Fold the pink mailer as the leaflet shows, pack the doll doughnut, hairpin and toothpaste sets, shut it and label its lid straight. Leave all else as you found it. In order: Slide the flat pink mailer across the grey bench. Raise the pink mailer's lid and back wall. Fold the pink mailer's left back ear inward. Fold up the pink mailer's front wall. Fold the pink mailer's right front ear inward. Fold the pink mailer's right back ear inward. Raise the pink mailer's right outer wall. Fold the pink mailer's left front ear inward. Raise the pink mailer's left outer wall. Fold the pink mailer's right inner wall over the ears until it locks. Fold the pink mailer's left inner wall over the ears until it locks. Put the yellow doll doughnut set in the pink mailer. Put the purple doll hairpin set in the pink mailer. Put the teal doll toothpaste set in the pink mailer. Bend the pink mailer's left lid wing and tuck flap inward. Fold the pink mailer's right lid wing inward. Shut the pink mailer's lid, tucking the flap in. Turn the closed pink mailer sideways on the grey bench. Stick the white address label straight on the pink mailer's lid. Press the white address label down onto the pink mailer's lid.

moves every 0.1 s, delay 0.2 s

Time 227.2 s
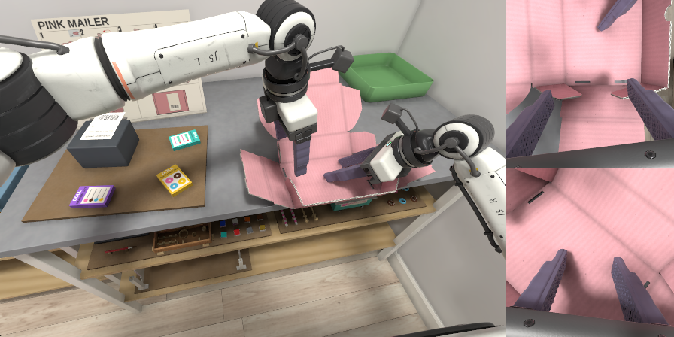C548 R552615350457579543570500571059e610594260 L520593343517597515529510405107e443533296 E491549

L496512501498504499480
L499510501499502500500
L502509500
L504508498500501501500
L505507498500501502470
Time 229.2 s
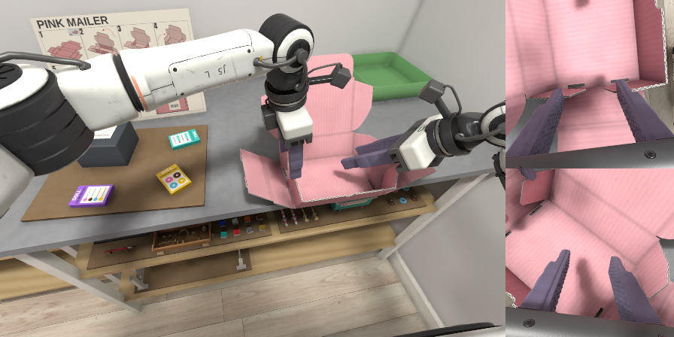C548 R562595348456574551577501564030e614591256 L521600342516598510520506402069e446536296 E491549

R559482515497527510500e503497499
R561492515496524509500e503497499
R561501514496518508500e504496499
R557515512497510505500e504497498
R548529511495503503500e504496499
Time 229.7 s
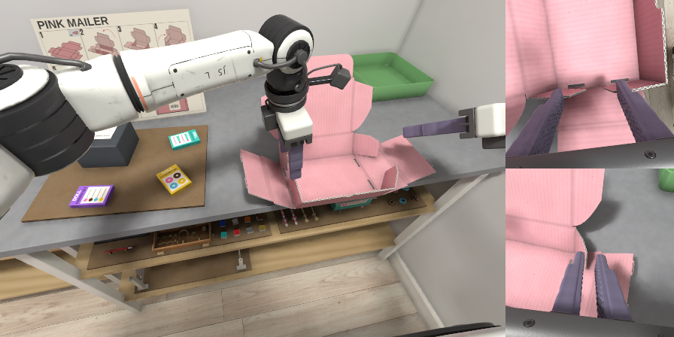C548 R594585354469569565595520524015e616589255 L521600342516598510520506402069e446536296 E491549

R529543507489499501500e505492506
R510550503484496499500e505489512
R494540500485496501500
R485520498490498503500
R482497497499500504500
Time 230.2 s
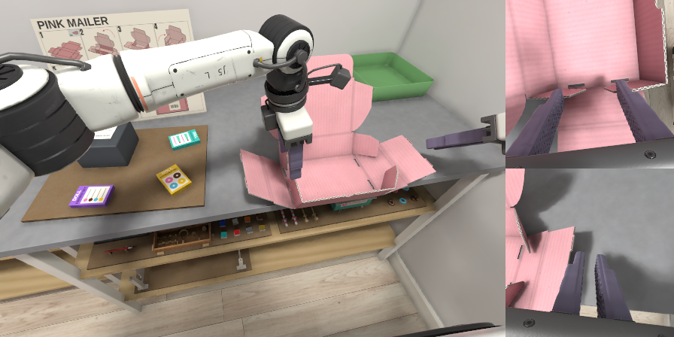C548 R610604358467579551594528518015e618585259 L521600342516598510520506402069e446536296 E491549

R480480496507503505527
R478474496511504504500
R476475496512504503500e486520486
R474479495510504503500
R473485495507502502500 L501507498499500501480
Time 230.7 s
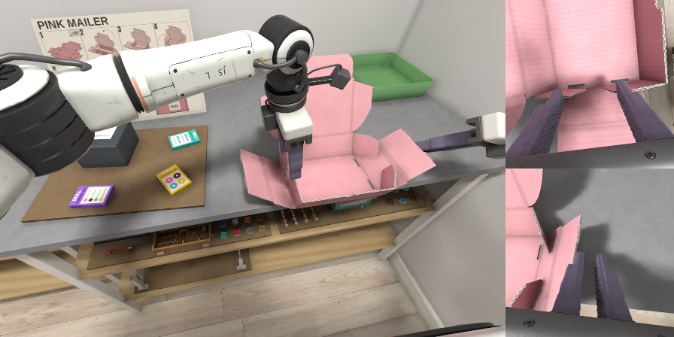C548 R599598356463573558593534517029e614591254 L521600342516598510520506402069e446536296 E491549

R482492497 L501509497500500501500
R491498499 L501511496500500501461
R494500499500500500500 L501513495
R495500499 L502515495499500501460
R495500500 L501514496499500501465
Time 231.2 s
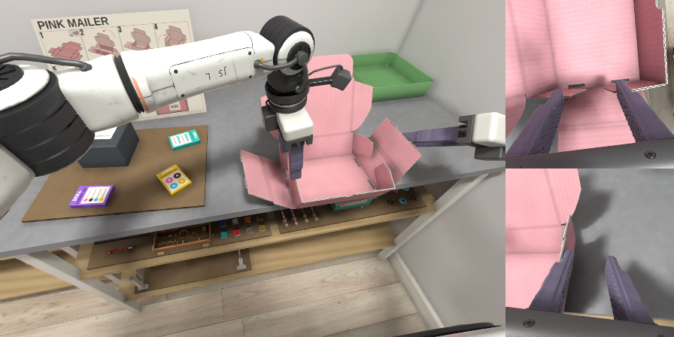C548 R590592354463567565592534517042e611595252 L521600342516598510520507402062e446536296 E491549

R494499500 L501512497498501501500
R495499499 L500510498497501501500
R496500500 L500511498496501500500
hold
L500509498498500501500
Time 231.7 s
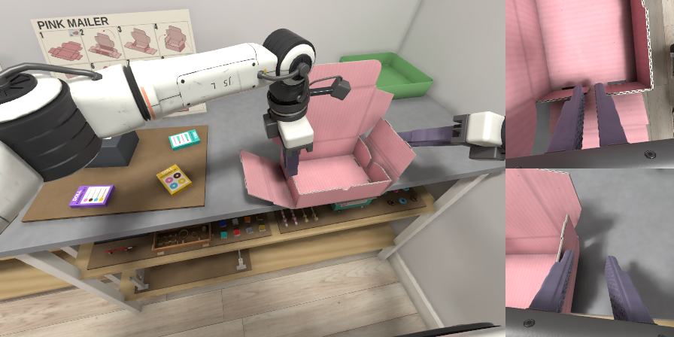C548 R587591353464567565593534517042e611595252 L521604341515599507519504402015e448538296 E491549

hold
hold
R488500497
R477500494
R472505494499500500500
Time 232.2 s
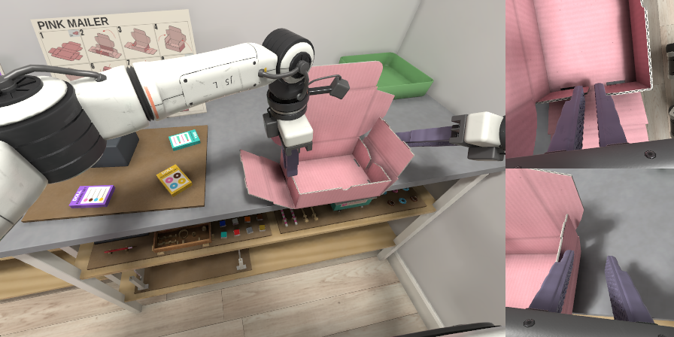C548 R586591353464567565593534517042e611596252 L521604341515599506519503402014e448538296 E491549

R473511495497500500500e492506502
R477518496494498499500
R481523498491496498500
R488527499489496492500
R494528500489496485500
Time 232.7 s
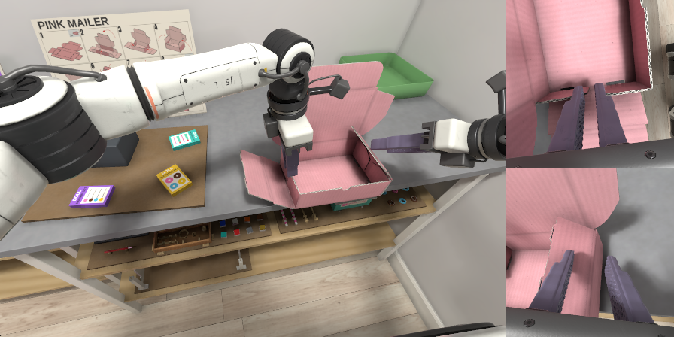C548 R572596350464571561593533516042e608597254 L521604341515599506519503402014e448538296 E491549

R498526501492497480500
R502524501496498479500
R506522501499499484500
R508520502500500491460
R506512502500500496460e498503497
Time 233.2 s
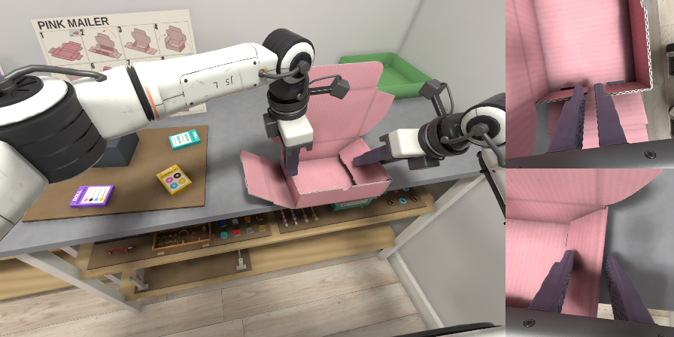C548 R570609350486586549598506518042e612591262 L522604341515599506519503402014e448538296 E491549

R503505501500500498460
R502502501
hold
R503501502500500500473
R500502501500500499500
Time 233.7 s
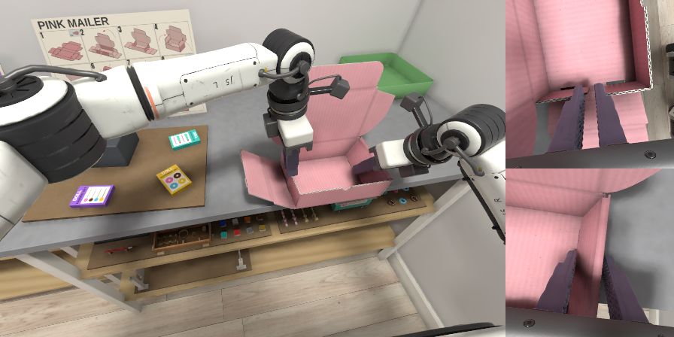C548 R572613350490587549598501518023e612592261 L522604340515599506519503402015e448538296 E491549

hold
R499502501 L500509499
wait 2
R499503501
R499504501
R499509501
R499514501
R499519501
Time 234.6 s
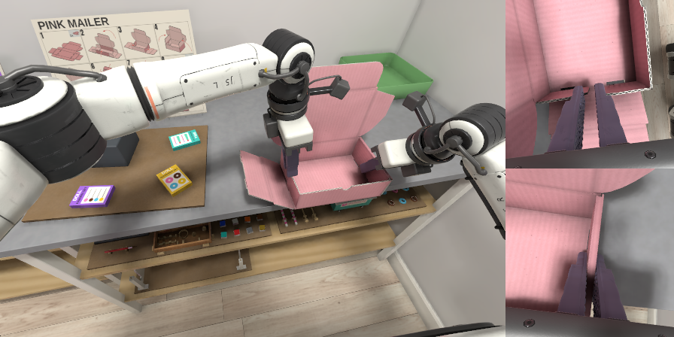C548 R573613351491587549598500518008e612592261 L522604341515599506519503402015e448539296 E491549

R499524501
R499525501
hold
hold
R499520500 L497494499499500500500
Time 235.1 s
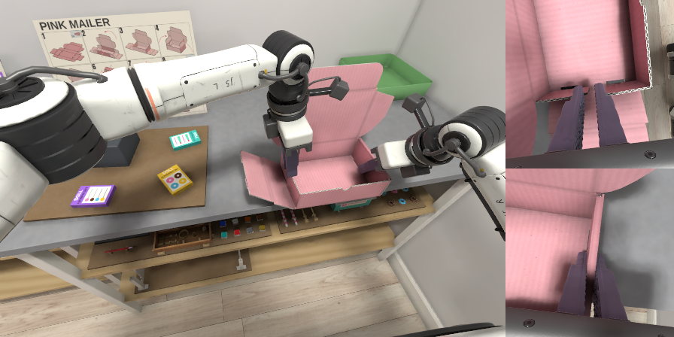C548 R573614351491586551598499518009e612592261 L522605341515599506519503402015e449539297 E491549

R499517500 L491478498502499499500
R499514500 L482468498508497496500
R498511500 L472466497512496494500
R493509499 L469472495511489492500
R485508497 L469483495507479490500
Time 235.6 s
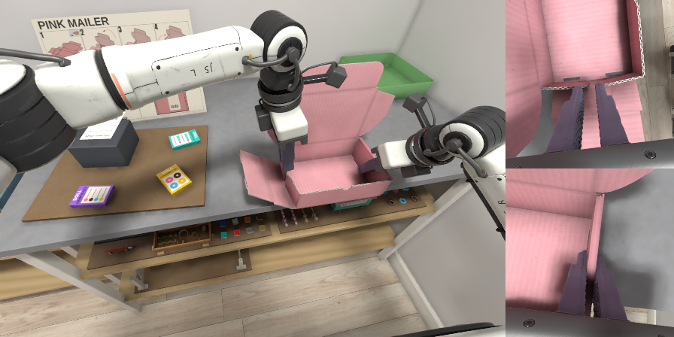C548 R573613351491586551598500518009e612592260 L515594339519597515522511403016e432532296 E491549

R483508497 L471494496503472489500
L475501498500469488500
R495508498 L478504498498469489500
L478504498498469489500
L478504498498469488500
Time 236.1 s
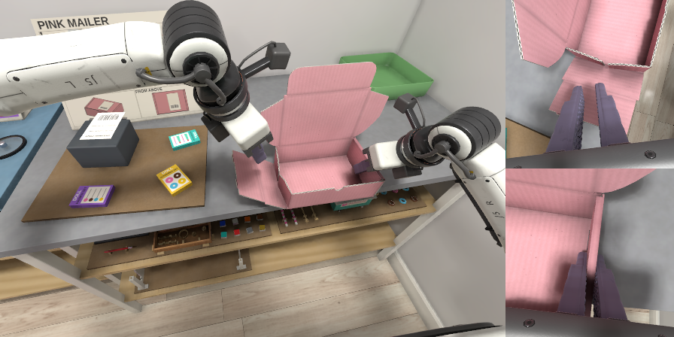C548 R568613350492586551599499517009e610593262 L499588336525590536565512425016e410532289 E491549

L479504498498469488500
L479504498499468489500
L479504498499468489500
L478505498499469488500
L477508498498469488500e490508493
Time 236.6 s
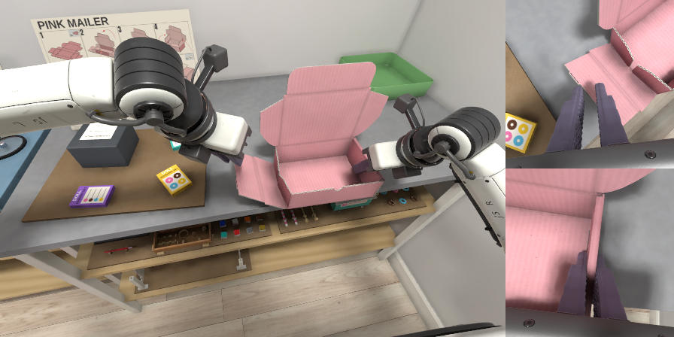C548 R568613350492586551599499517009e610593262 L487589334520586548597492476016e400537285 E491549

L482521498498476490500
L491539499500487494500
L502542501500495495500
L512528503501498494500
R498508499 L517507503501500494500
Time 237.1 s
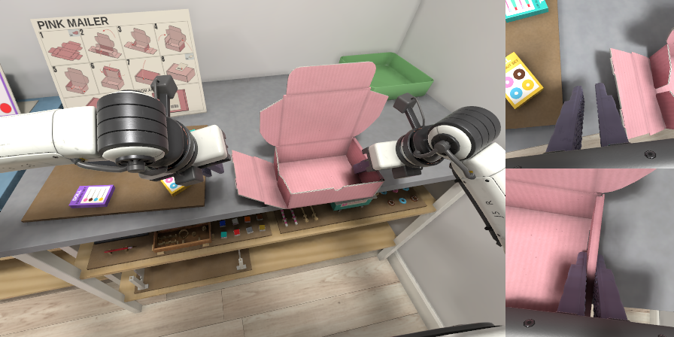C548 R568613350492586551599499517009e610593262 L479602333514584553595474517016e396547281 E491549

L519487503501501496500
L520477504500500498526e513487511
L522475505
L525479505
L527484505
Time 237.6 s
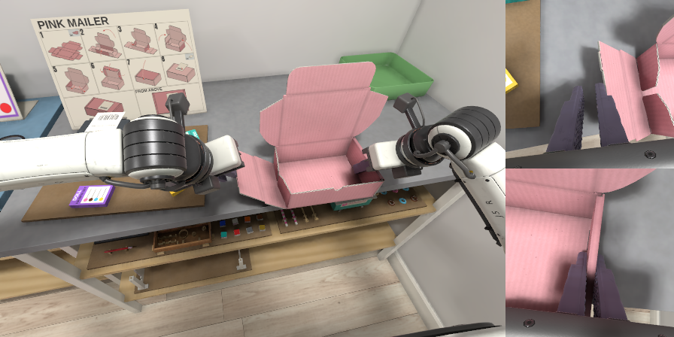C548 R568613350492586551599500517009e610593262 L488599335520581554593466517016e402546286 E491549

L522490504
L511496503
hold
L500501501
hold
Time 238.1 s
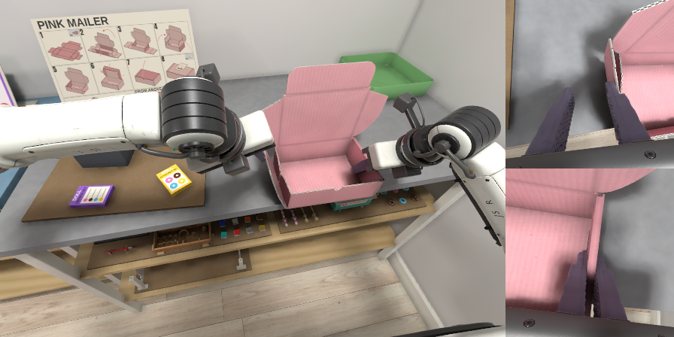C548 R568613350491586550599500517009e610593262 L498592337520582554593467517042e411543290 E491549

hold
hold
L511499504
L523497507
L530498507500501499500
L533502507
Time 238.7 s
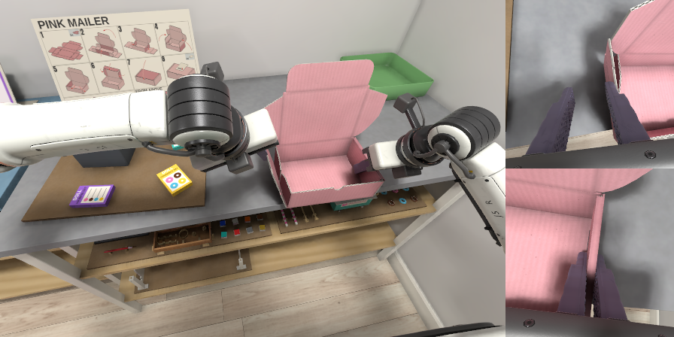C548 R569613350492586551599500516009e611593262 L502591338519582554593467517041e415543292 E491549

L531508506
L527513505
L523521505e523505504
L518527504499501502500e521506503
L509529503498500509500e527504503
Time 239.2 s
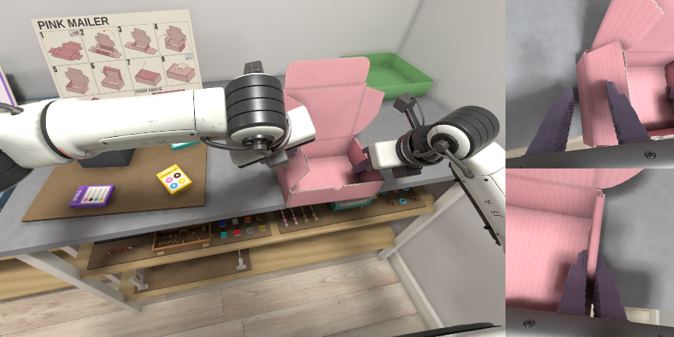C548 R569613350493586551599499516009e610593262 L517595341521581555592465516042e428544295 E491549

L503528501497500516500e533502502
L499525501497500519500e537499501
L497523500497500518500e537497500
L494522499497500515500e527500499
L493519499498500509460e515504499
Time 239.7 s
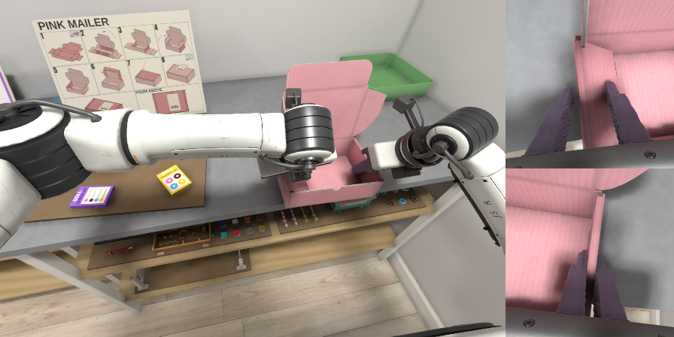C548 R569613350492586551599499516009e610593262 L519608342499586551598491517042e445545296 E491549

L494512500499500504460e504505499
L497505500499500502460
L497502501500499501469
hold
L501504501
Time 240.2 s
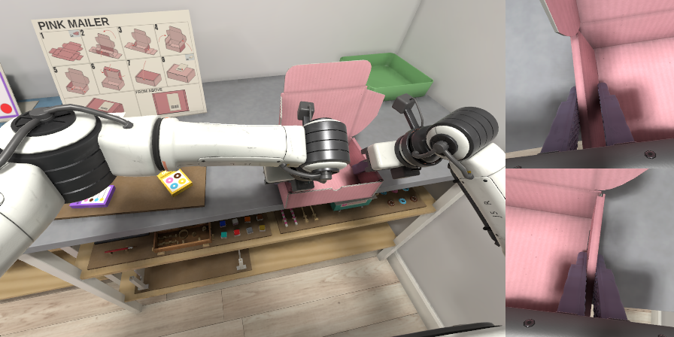C548 R568614350492586550599500517009e610593262 L517613341492586550598499518011e449546296 E491549

L501504501
hold
L500504501
hold
L500505501
L500510501
L500515501
L500521501
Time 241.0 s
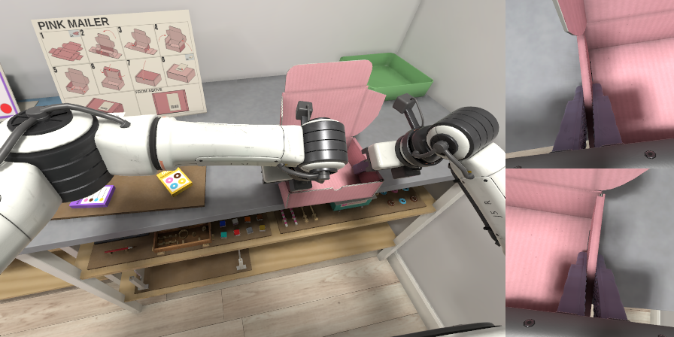C548 R568613350492586550599500516009e610593262 L516613341491586550599500517008e448546296 E491549

L500525501
L500526501499500500500
hold
hold
hold
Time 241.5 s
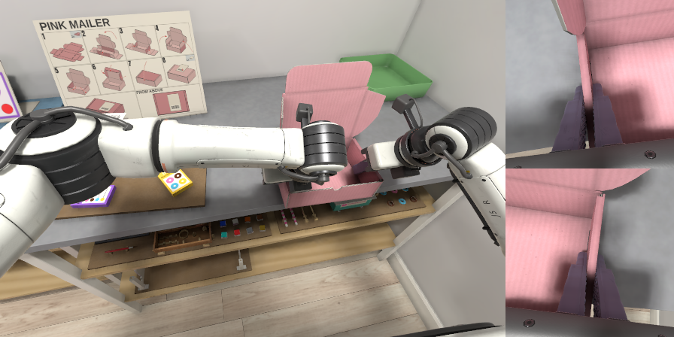C548 R568614351492586550599499516009e610593263 L516614342491586551599500517009e449547296 E491549

hold
hold
hold
hold
R495504503 L500515501
